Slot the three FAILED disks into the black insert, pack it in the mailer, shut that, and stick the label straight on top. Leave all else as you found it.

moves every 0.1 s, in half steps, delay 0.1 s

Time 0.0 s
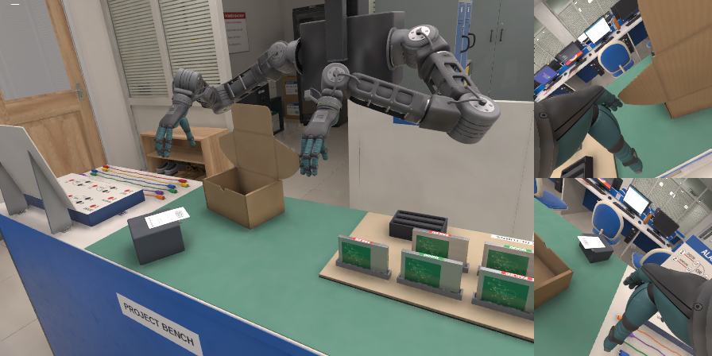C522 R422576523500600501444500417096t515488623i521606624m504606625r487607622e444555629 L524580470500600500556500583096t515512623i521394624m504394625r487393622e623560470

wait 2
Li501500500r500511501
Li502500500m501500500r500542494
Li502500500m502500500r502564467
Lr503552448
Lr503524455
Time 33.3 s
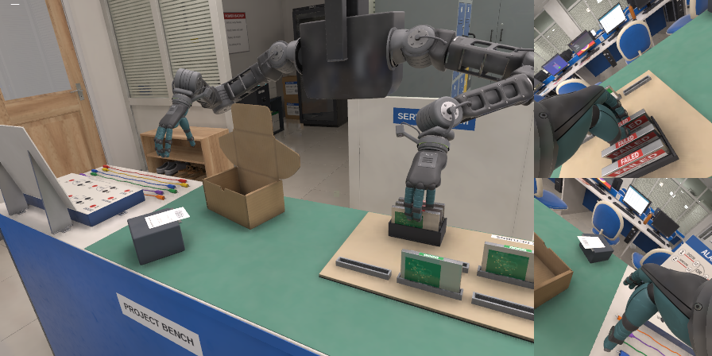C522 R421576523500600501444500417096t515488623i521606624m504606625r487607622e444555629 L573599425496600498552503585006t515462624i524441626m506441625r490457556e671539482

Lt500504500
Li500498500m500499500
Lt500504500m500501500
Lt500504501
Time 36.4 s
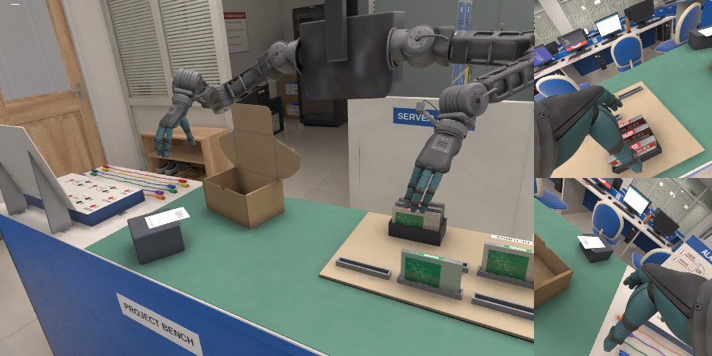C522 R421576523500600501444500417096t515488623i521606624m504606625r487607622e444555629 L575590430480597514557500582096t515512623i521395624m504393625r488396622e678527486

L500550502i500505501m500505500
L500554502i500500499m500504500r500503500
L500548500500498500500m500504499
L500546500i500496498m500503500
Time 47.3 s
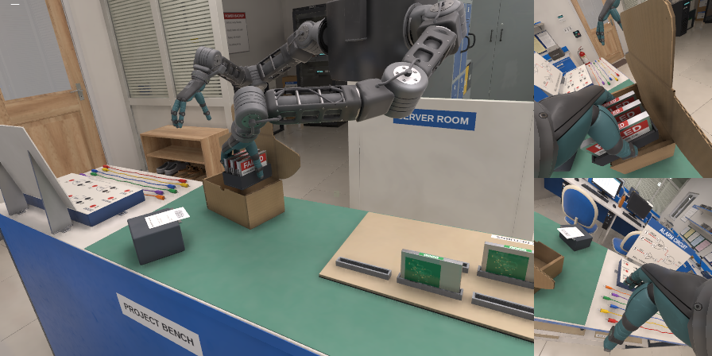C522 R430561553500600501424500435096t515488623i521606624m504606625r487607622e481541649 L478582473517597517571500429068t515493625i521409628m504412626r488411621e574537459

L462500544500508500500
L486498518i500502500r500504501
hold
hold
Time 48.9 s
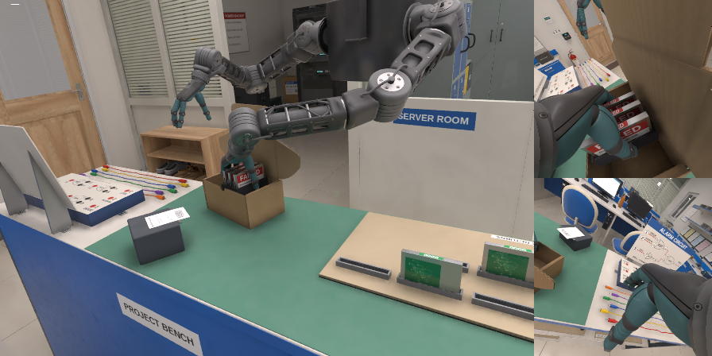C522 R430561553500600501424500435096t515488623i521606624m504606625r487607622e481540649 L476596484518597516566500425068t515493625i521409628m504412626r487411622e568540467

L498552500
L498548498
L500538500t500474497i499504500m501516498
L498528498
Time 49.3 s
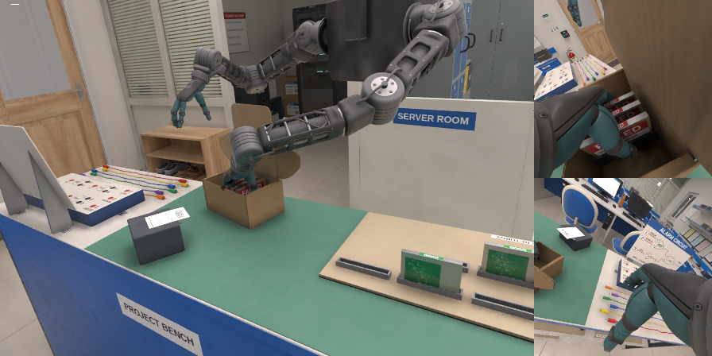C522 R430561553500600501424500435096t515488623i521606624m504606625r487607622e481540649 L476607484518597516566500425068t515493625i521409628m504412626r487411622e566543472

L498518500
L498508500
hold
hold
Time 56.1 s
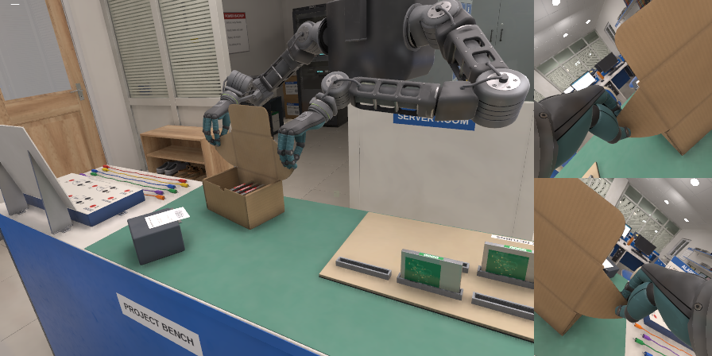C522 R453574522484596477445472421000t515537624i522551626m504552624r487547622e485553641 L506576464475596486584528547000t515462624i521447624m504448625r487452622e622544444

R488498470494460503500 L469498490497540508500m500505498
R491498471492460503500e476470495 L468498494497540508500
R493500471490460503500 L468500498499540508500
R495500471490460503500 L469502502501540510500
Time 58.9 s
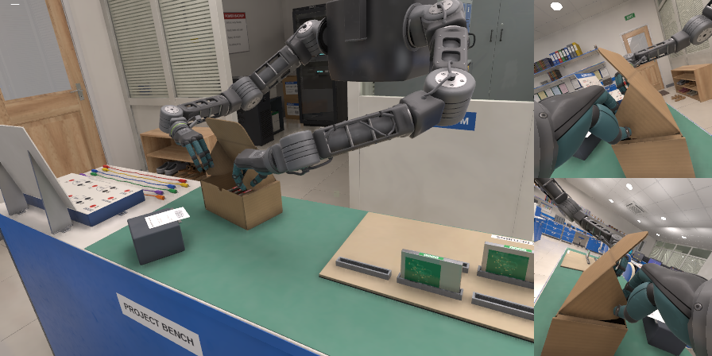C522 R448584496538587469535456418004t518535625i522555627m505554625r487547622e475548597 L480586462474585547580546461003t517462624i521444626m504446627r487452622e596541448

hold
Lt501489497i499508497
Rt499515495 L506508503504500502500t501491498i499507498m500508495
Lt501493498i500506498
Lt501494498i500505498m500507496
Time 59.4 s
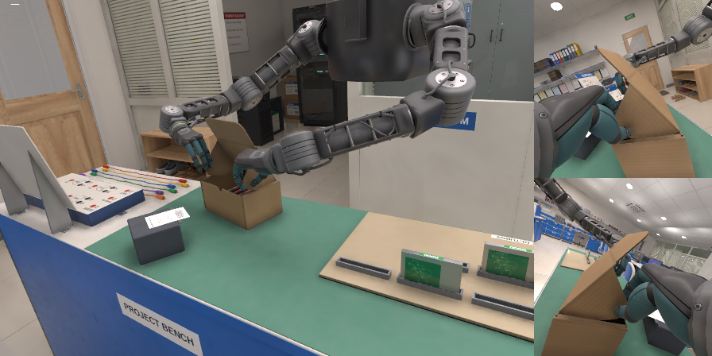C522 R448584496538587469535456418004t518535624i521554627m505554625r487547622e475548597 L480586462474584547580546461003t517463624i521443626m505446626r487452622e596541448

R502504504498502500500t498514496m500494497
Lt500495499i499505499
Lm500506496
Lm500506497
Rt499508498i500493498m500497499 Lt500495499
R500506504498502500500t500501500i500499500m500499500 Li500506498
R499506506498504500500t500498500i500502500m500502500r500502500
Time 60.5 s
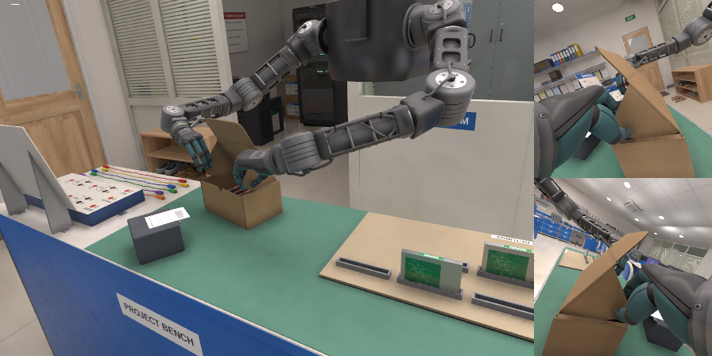C522 R448584497537587468533456416018t517529625i521562627m504560625r487556622e475548599 L480586462474584547579547461004t516463624i521443626m504446626r487452622e596542448

R498498504500506500500t499465499i500534498m500532500r501534500
R490492497502512500500t499474499i500527498m500535500r501526500
R476482485504526502500t499485498m500524499r500520499
R467464486507540505500i500506499m500513499r500512499e487486539
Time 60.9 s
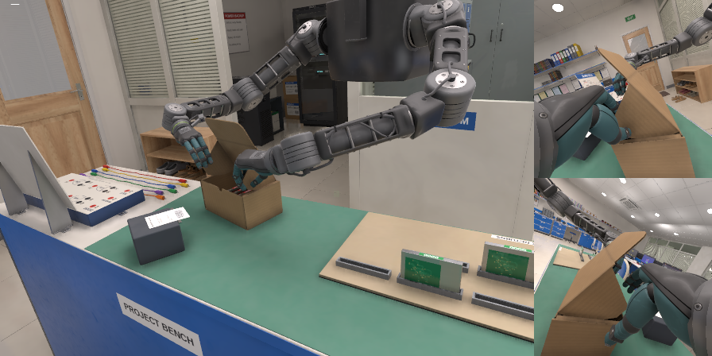C522 R447583497534588467527457414096t515491624i521604625m504599626r488597623e475549602 L480586462473584547579547461004t516463624i521443626m504446626r487452622e596542448

R474450511509548505500r500507499
R489440541511552505500
R503436561511552505500t500499500
R512430564510552503500 Lt499495499
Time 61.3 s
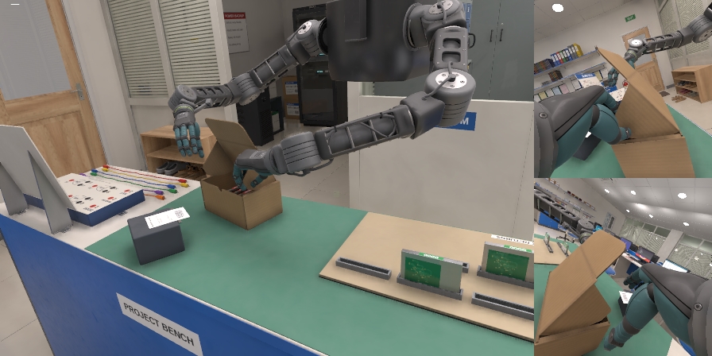C522 R441573500518592464499464407096t515488623i521606624m504606625r488606622e472546615 L480586462473584547579547461004t516463624i521443626m504446626r487452622e596542448

R521430561510550501500
R536430551510550501500
R552430539510550503500
R567432528510550503500 Li500504499
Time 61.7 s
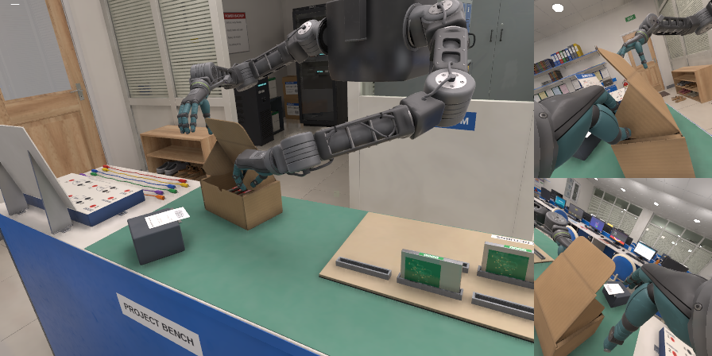C522 R446559511503594467467469411096t515488623i521606624m504606625r488606622e471535635 L480586462473584547579547461004t516464624i521443626m504446626r487452622e596542448

R577434515512550501500
R581444496510544501500
R581464468506530503500
R575488445504516500500
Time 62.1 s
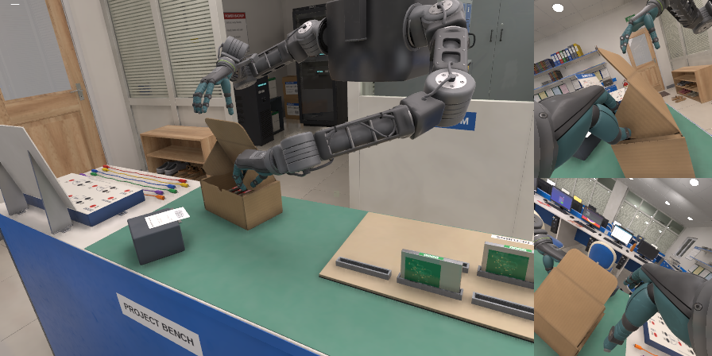C522 R460546513491596473441474424096t515488623i521606624m504606625r488606622e470533634 L480586462473584547579547461004t516463624i521443626m504446626r487452622e596542448

R569504432502506500500
R563510427
R561512427
R561512427
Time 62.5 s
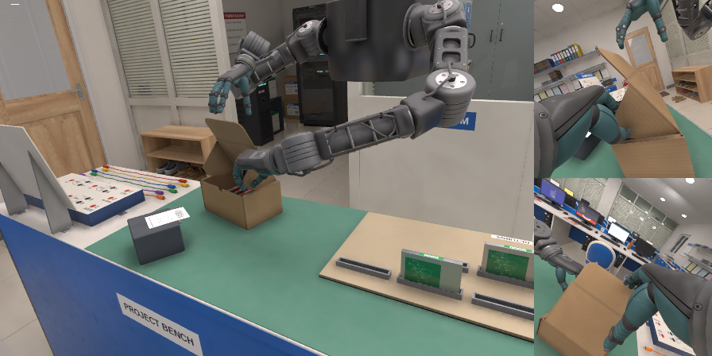C522 R474547500490596475437474427096t515488623i521606624m504606625r488606622e469540615 L480586462473584547579547461004t516463624i521443626m504446626r487452622e596542448

R561514427
R550510440
R528506467
hold
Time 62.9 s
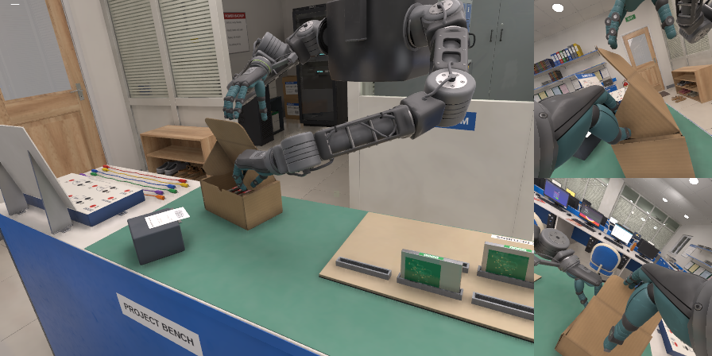C522 R485549486490596475438474426096t515488623i521606624m504606625r488606622e472543597 L480586462473584547579547461004t516463624i521443626m504446626r487452622e596542449

R500500502
hold
hold
hold
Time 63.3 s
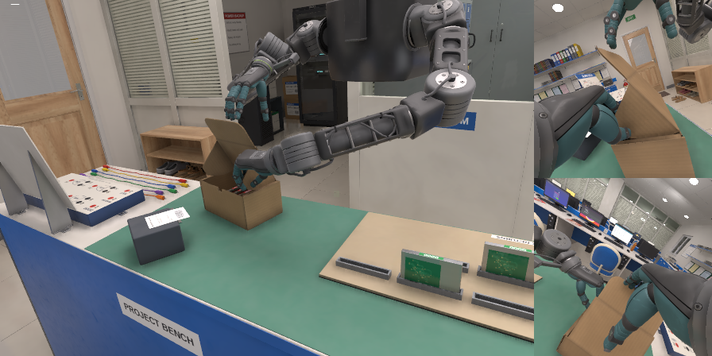C522 R485549486490596475438474426096t515488623i521606624m504606625r488606622e473544595 L480586462473584547579547461004t516463624i521443626m504446626r487452622e596542448

hold
R492514499
R485526494
R477528487
R476518481502500498500e498494496
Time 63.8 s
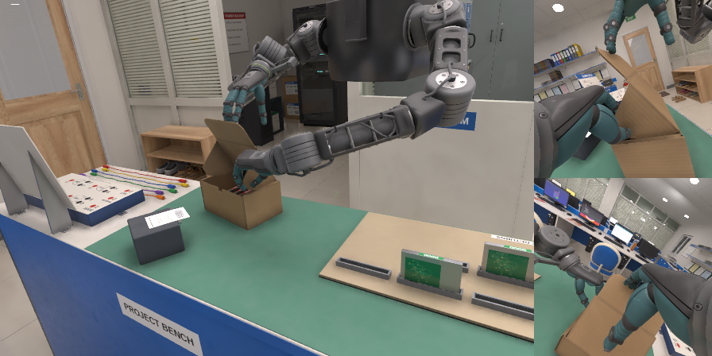C522 R483552485490596474438474426096t515488623i521606624m504606625r488606622e473544596 L480586462473584547579547461004t516464624i521443626m504446626r487452622e596542448

R476514479507500495500
R476514479511500491500r499502499
R478518481512500487500
R480520483514500488500m499501500
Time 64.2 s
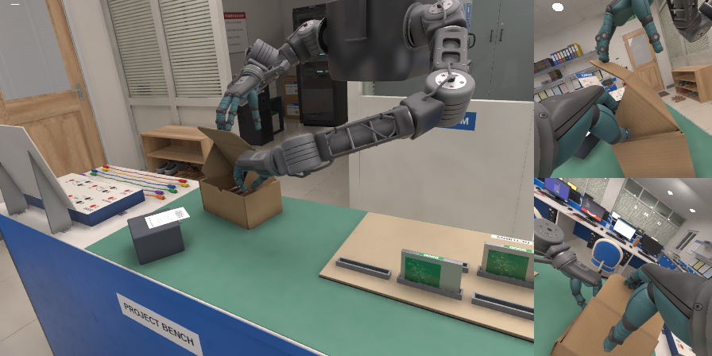C522 R478555481493598479437480425096t515488623i521606624m505605625r488606622e473543594 L481587463474584547580547462005t515464625i521443626m504447626r487452622e596542449

R482524486514500488500
R486524486514500488500
R489524491513500490500m498502500r500499500
R493522493513500490500
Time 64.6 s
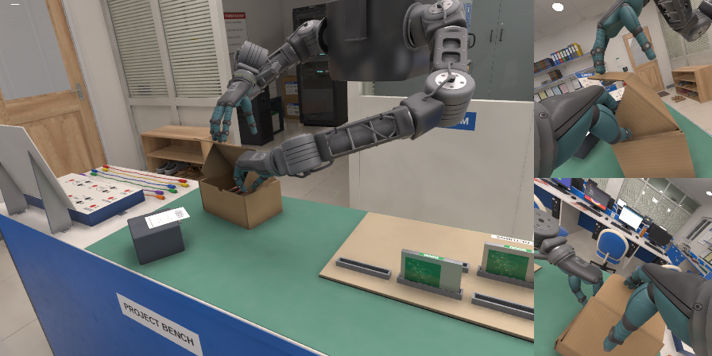C522 R476559479502599488436492423096t515488623i521606624m505605625r487608621e473542589 L481587463474584547580547462004t515464625i521443626m504447626r487452622e596542449

R495524495511502489500m498502501
R494522497511502489500
R496520498513500490500
R498516498513500490500
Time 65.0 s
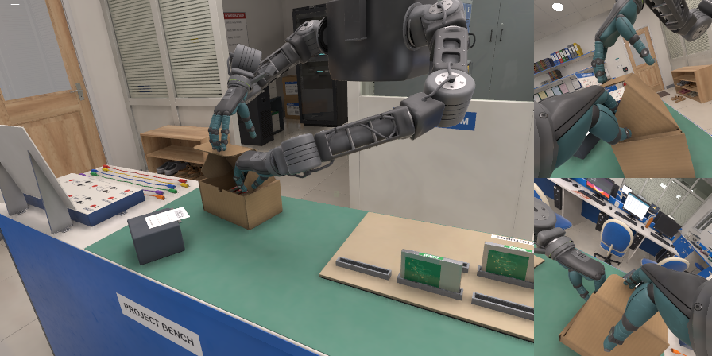C522 R475563478508600496436502423096t515488623i521606624m504607626r487607621e474541586 L481587463474584548580547462004t515464625i521443626m504447626r487452622e596542449

R498512500509500491500
hold
hold
Rm499500499
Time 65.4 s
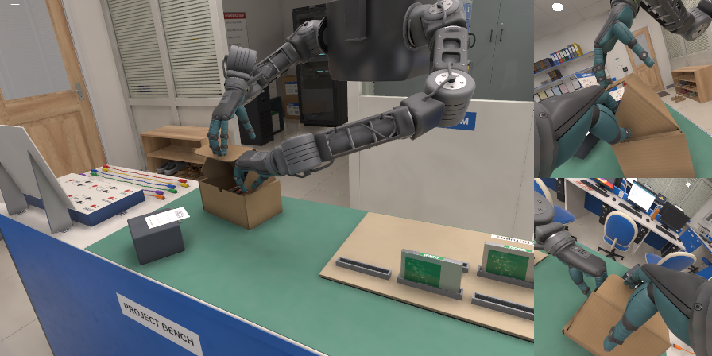C522 R474564478512599501436509423096t515488623i521606624m504607626r487607621e475541583 L481587463474584548580547461004t515464625i521443626m504447626r487452622e596542449

hold
R504502500500500502500 L502500500500496500500t500497499i500502499m500502499
R504498500498498504500 L504500498500492500500t500501500i500501500m500500501
R506496501496496503500m500499500 L506500499500490502500t500502500i500497500m500498500r500498500
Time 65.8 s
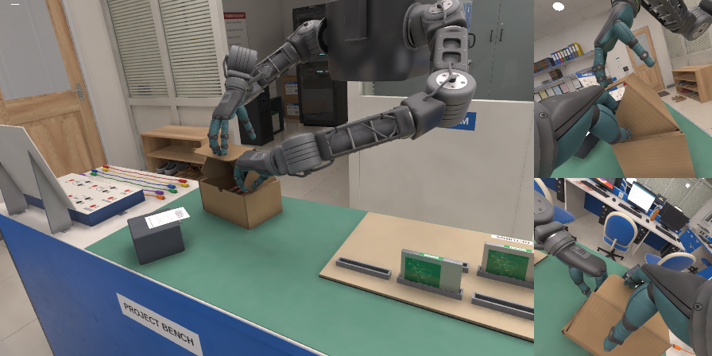C522 R475564478511599501436508423096t515488623i521606624m503608625r487607621e475541583 L481587463474584547580546463005t515465625i521444626m504446626r487452622e596542449

R504494502494498503500m501499501 L504498498500492502500t500504500i500495500m500496499r500495500
R502496500496500503500m501498501 L502498498500494500500t500507500i500493500m500492498r500489500
R500500500496500503500 L502498498500494500500i500494500m500490499r500486500
R498504498m501497501 L502498498498494500500t500502500i500497500m500493500r500488500
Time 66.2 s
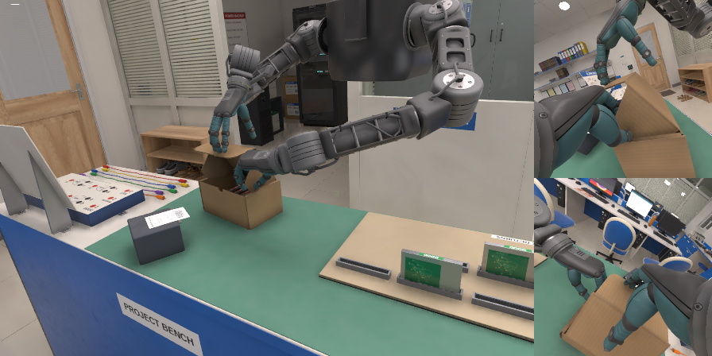C522 R475563478508600497437503422096t515488623i521606624m503607625r487607621e474541585 L481587462471584545582546467016t515470625i521437626m504440625r487445622e599542448

R498506498 L504498498t500499500i500500499m500498500e511490491
R498506496500500500500 L493496489498490498500i500501500r500498500
R498506496 L476496467497478496500i500501500
R498506498 L474492450495466495500
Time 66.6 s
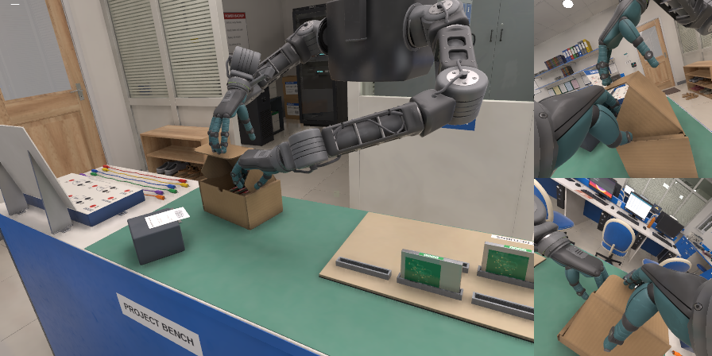C522 R474564477507600496437501422096t515488623i521606624m504606626r487607621e475542585 L480586460469585542585545471019t515470625i521436625m504436625r487436622e601541446

L491490442492456497500
L512488449494458499500
L526492469496468502500
Rm501500500 L526496489498478504500
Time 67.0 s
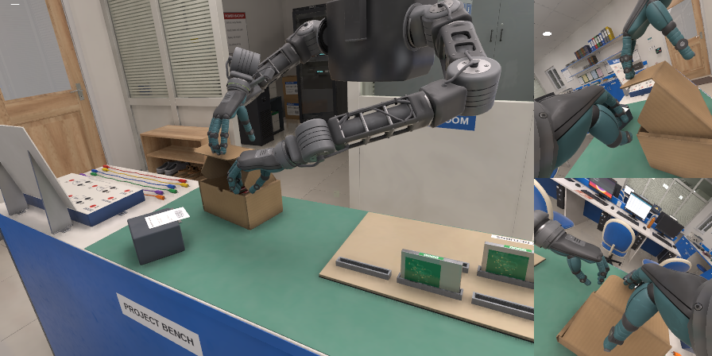C522 R474564477507600496437501422096t515488623i521606624m504606626r487607621e475542585 L479584449461587529590543494019t515470625i521437626m504436625r487436622e605536443

L527498497498480504500e535462480
L524496501500482504500e523444479
L524496501500482502500e505418476
L521498507500484502500e491398479
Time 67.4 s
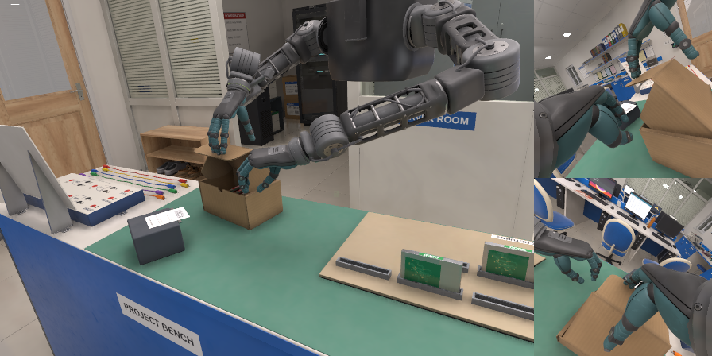C522 R474564477507600496437501422096t515488623i521606624m505606625r487607621e475542585 L484583449455586522589545506019t515470625i521437626m504436625r487436622e613528438

L520500517502488504500e467386488
L524508517500488502500e458388495
Rm500499500e500500498 L524506517498490500500e465412504
Rm499499500 L522512517498490498500e477448505
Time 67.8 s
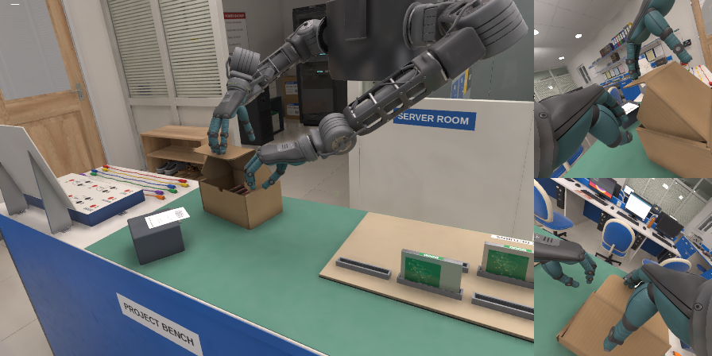C522 R474564477507600496437501422096t515488623i521606624m505607625r487607621e475542586 L488583451451585518587548513019t515470625i521437626m504436625r487436622e608506436

Rm499499500 L517508524500490500500e481464506
L517508526500492500500
L517508526498492500500
L527508544498486502500e496494502
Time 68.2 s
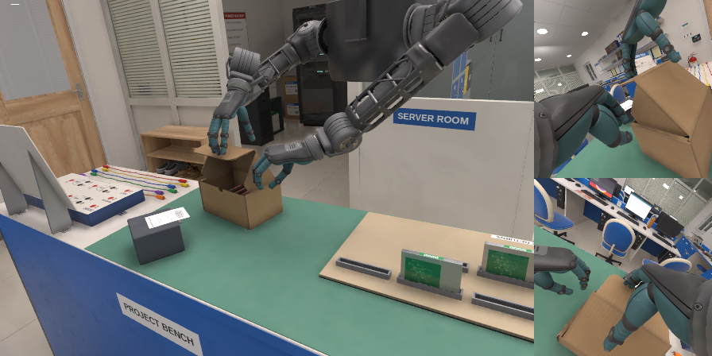C522 R474564477507600496437501422096t515488623i521606624m504607625r487607621e475542585 L492585455450585514586547519019t515470625i521437626m504436625r487436622e604498437

L542516572497476506500e506522497
L557522592499468506500e515552494
L565524599498466504500e515576496
Rm500498501e498494502 L557522598498466504500e506600503
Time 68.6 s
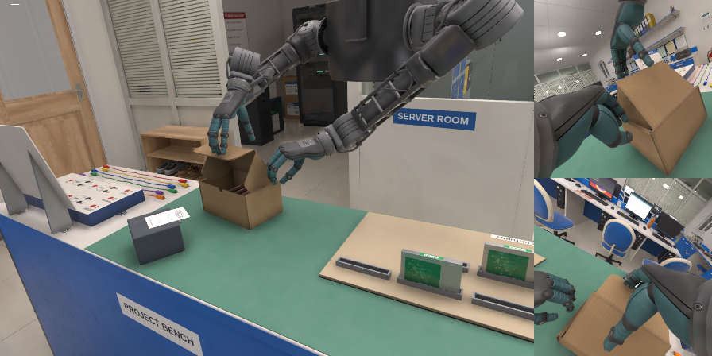C522 R474564477507600496437501422096t515488623i521606624m504607625r487607621e475542585 L501588469445584504580550533019t515470625i521437626m504436625r487436622e605501436

L548526599497464506500e492622515
Rm500497501 L521528595497466508500e472638535
L489534589497468506500e455646555
L460536578497470506500e451644573
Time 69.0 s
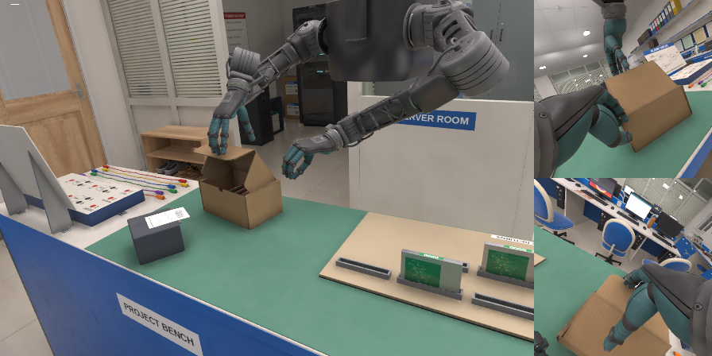C522 R474564477507600496437501422096t515488623i521606624m504607625r487607621e474541586 L508593488443582489568554549019t515470625i521437626m504436625r487436622e604524439

L445536570497472506500e453636589
L440536565497474506500e462626600
L440536565500476504500e466614613
L456530549500482504500e479582592
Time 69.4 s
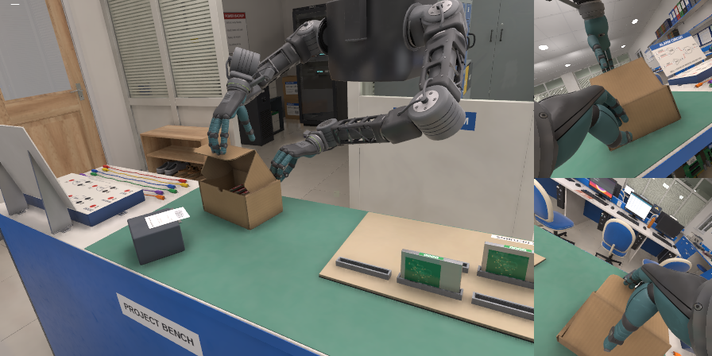C522 R474564477507600496437501422096t515488623i521606624m504607625r487607621e474541586 L497600502444580477556557560019t515470625i521437626m504436625r487436622e594551456

L479514526500490502500e490540549
hold
L500498496
Rm500498500
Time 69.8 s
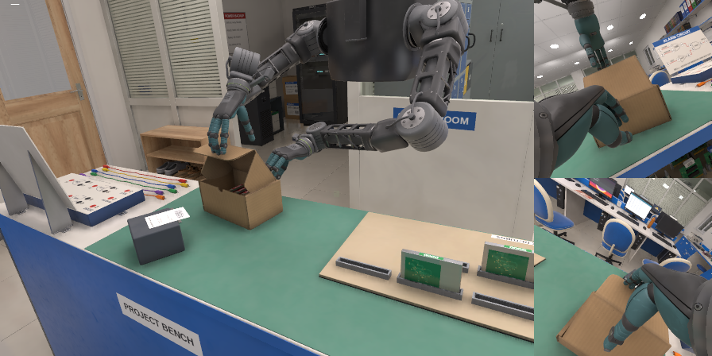C522 R474564477507600496437501422096t515488623i521606624m504606625r487607621e474541586 L493603506445579473551557564019t515470625i521437626m504436625r487436622e591562468

hold
hold
hold
hold
R498500498t500506501i500490501m500491500r500492500 L491502493t500506500i500493500m500494500r500493500e505508505
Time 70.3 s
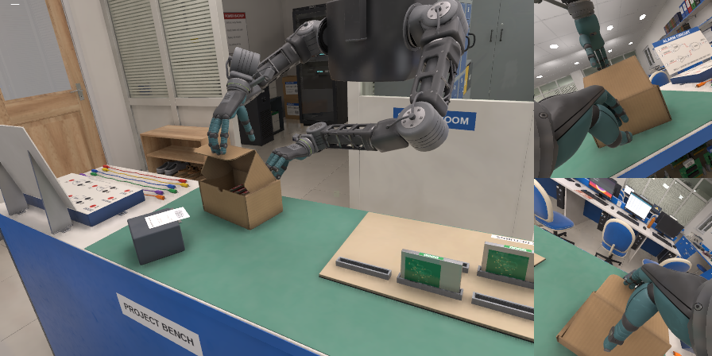C522 R474564477507600496437501422096t515488623i521606624m504606625r487607621e474541586 L493603507445579473551557564019t515470625i521437626m504436625r487436622e591562468

R497502496t500511501i500484501m500487500r500487500 L480502483t500516500i500484500m500485500r500486500e511514509
R491514489507500495500t500515501i500486501m500487500r500487500 L477502477m500485500r500486500
R486526484511498489500t500508500i500495500m500489500r500494500 L478500479r500490500
R488530484516498486500t500505500i500498500m500494501r500495500 L488500486
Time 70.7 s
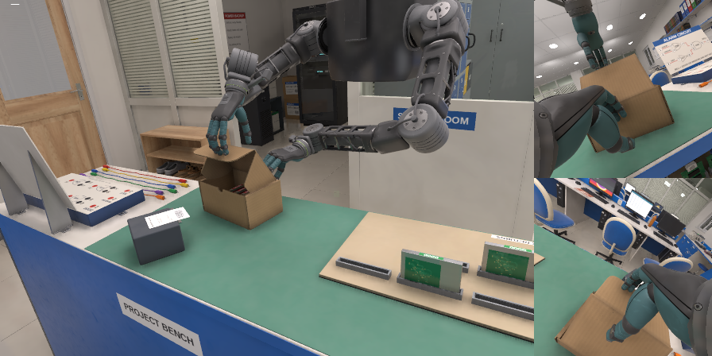C522 R473566476509600498437504422078t515501624i521591625m504596625r487593621e475541584 L489603503445579473551557564047t515484625i521422626m504422625r487423622e593564469

R493526491516500486500m500499501 L495500495
R498522496516500488500t500507500i500496500m500499500 L498500498500498500500
R502520498513500490500t500512500i500493500m500497500
R504520500509500491500t500513500i500493500m500495500 Lm500497501
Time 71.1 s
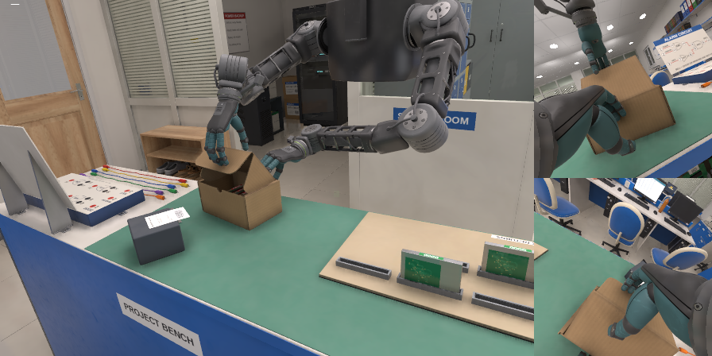C522 R472571474518598509439518423070t515506624i521588625m504593625r487590621e476540578 L488603503445579473551557564049t515486625i521421626m504423625r487420622e592564469

R506522503507500493500t500496500i500502500m501497501 Lm500496501
R507520507507500495500m501498500 Lm500495501
R509516507506500497500i501505500
R511512509504500497500i501503500m500499500 Lm500495500
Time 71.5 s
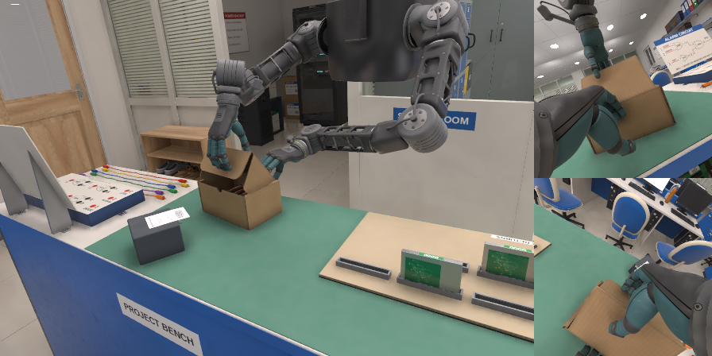C522 R473574475522597514439525424068t515506625i521589625m504589625r487590621e477540577 L488603503445579473551557564050t515486625i521421626m504423625r487420622e592564469

R513508512504500497500
R509504509 Lm499494500
hold
hold
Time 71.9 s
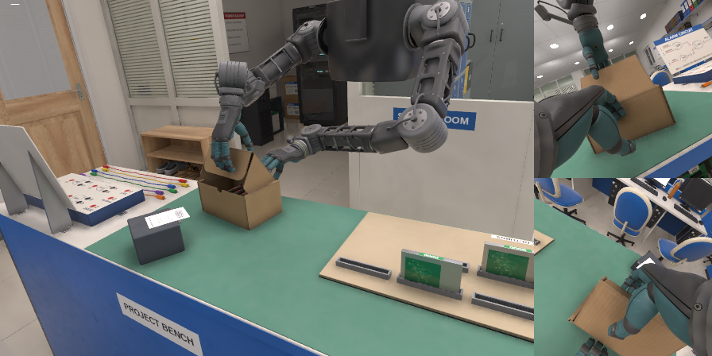C522 R475575477523596516440527425071t515505624i521591625m504590625r487590621e478541577 L488603503445579473551557564050t515486625i521421626m504422625r487420622e592564469

Ri500499500m500498501
R502502500m500497501
R498508496t500505500m500499500r500494500 Lm500494501
R491520489m500500499
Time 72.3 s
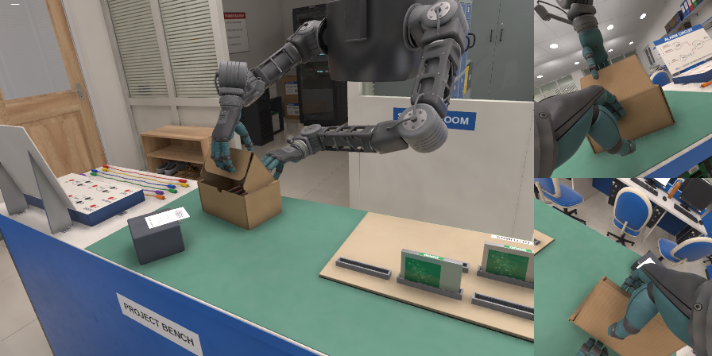C522 R475575477523596516440527425071t515505624i521591625m504590626r487590621e478541577 L488603503445579473551557564050t515486625i521421626m504421625r487420622e592564469

R488524484500498498500t500505500m500501500r500494500
Rt500504500r500499500
R495508495t500504500i499496500m500498500r500499500
R495510495t500507500i499495501m500497500
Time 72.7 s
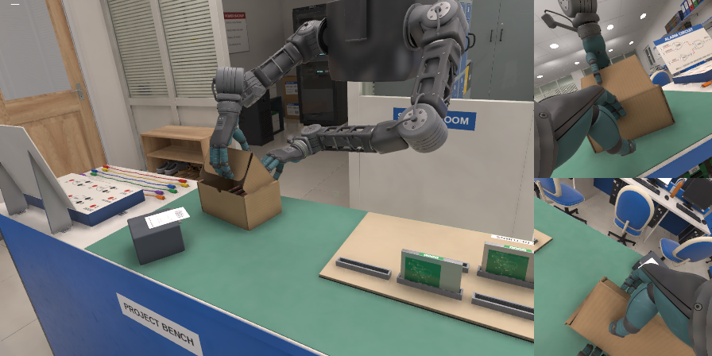C522 R473579475524596516441528424067t515509624i521591625m504591625r487584621e479541576 L488603502445579473551557564051t515486625i521421626m504419626r487420622e592564469

R495516493m500497500 Lm500497500
R493518493t500508500i500497500
R493522493r500499500 Lm500498500
R491522493
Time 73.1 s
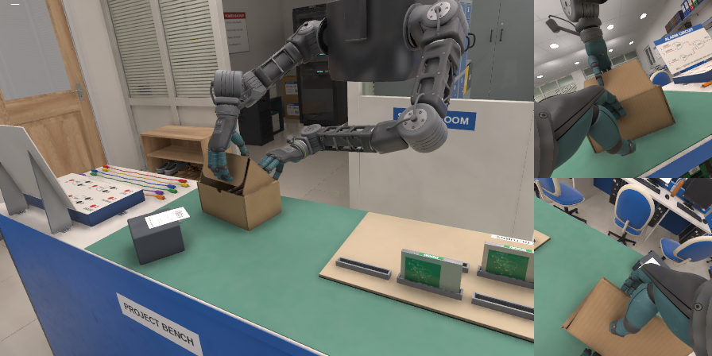C522 R472581474524596516441528424063t515510624i521588626m504588625r487584621e479541575 L488603502445579473551557564051t515486625i521421626m504419626r487420622e592564469

R491520491498500504500t500505500i500497500 Lm500498500
R489516489491502509500m500498500 L500500500m500498500
R489516489484500512500
R489516493480500516500t500506500m500499500 Lm500498500
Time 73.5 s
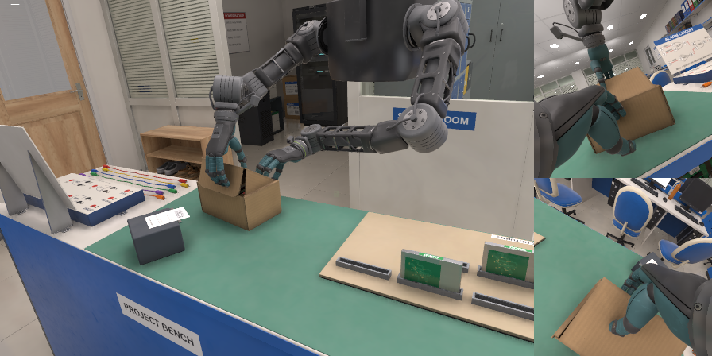C522 R470584471521597513440523424063t515510624i521587625m504587625r487583621e480542574 L488603502445579473551557564051t515486625i521421626m504420625r487420622e592564469

R491514495480500516500
R495516495480500518500t500507500i501499500e494516534 Lm500499500
R494516497480500516500t500508500i500496500m500498500r500499500
R496518500480500516500 Lm500501500
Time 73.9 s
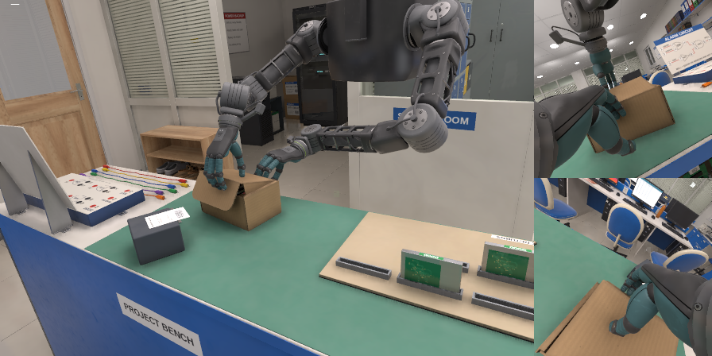C522 R468587470511599500439507421061t515510625i521586625m504587625r487583621e479546579 L488603502445579473551557564052t515486625i521421626m504419625r487420622e592564469

R496516500482502512500t500509499i500496500m500497499r500499500 Lm500502500
R500516500484502512500t500510499i500496500m500496500r500499500
R500512502489500509500t500511499i500495500m500496500r500499500 L508496503
Rt500498500i500499500 L517488510
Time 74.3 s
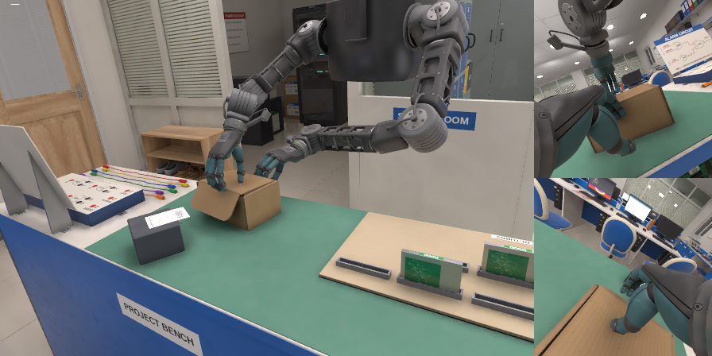C522 R468589469503599489438493422053t515514624i521581625m504583625r487582621e479549585 L488603502445579473551557564051t515486625i521421626m504420625r487420622e592563469

Ri500501500 L517488510
hold
Rt500497501
hold
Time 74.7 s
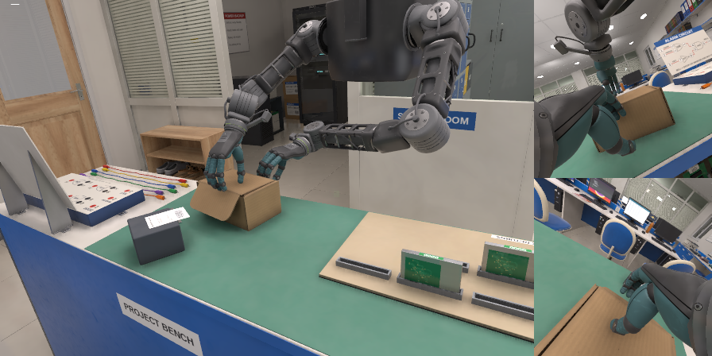C522 R468589469502599488438492422053t515513624i521581625m504581625r487582621e479550586 L490601504445579473551557564051t515486625i521421626m504420625r487420622e593564468

R502502502500500500500
hold
Rt500497500
hold
hold
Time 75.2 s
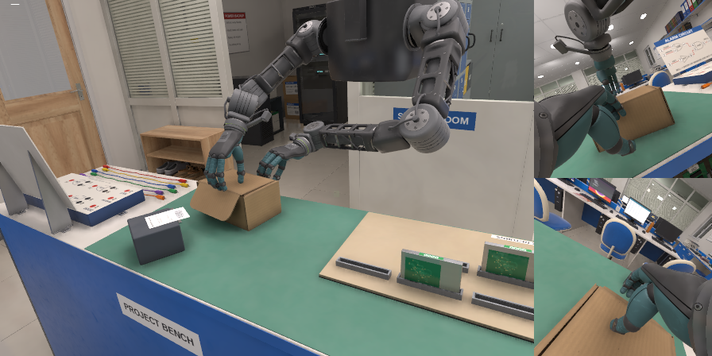C522 R468589469502599489439492421054t515513625i521581625m504581625r487582621e479549585 L490601504445579473551557564051t515486625i521421626m504420625r487420622e593564468

R502494504t500497500 L517462492
R499482506498500502500 L534424482
R493462511 L542402473e543488463
R484444516 L534412470e540490471
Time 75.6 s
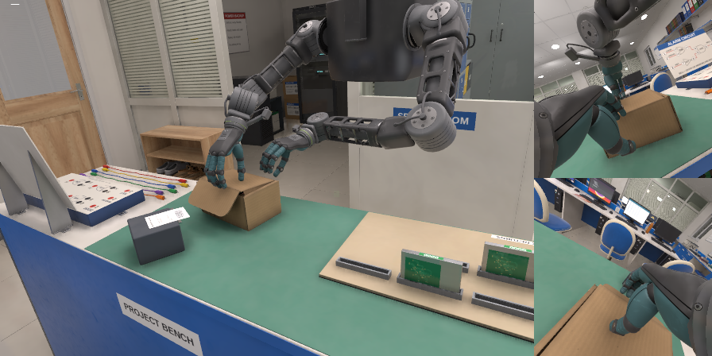C522 R468586470502599488439492422056t515510625i521581625m504581625r487582621e479549586 L495591501445579473551557564051t515486625i521421626m504420625r487420622e596562465

R475432525t500500499 L518444482
R471432527t500502500 L507476493
R480456518
R493482507
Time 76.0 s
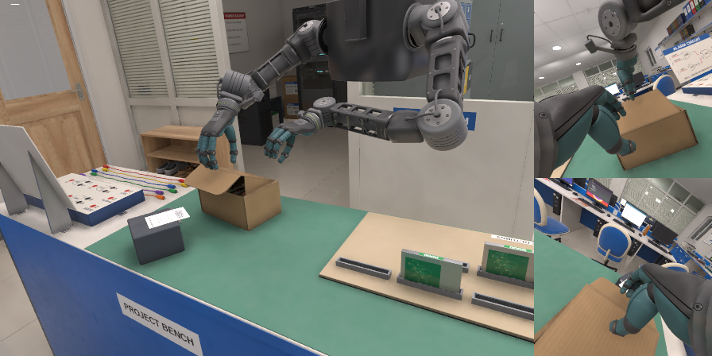C522 R463574475501599487438491422055t515511624i521581625m504581625r487582621e475545590 L498582498445579473551557564051t515486625i521421626m504420625r487420622e601561461

R502498500 L500502500
hold
hold
R480492467499502506500t500488500i500512500m500512500r500512500 L489520509
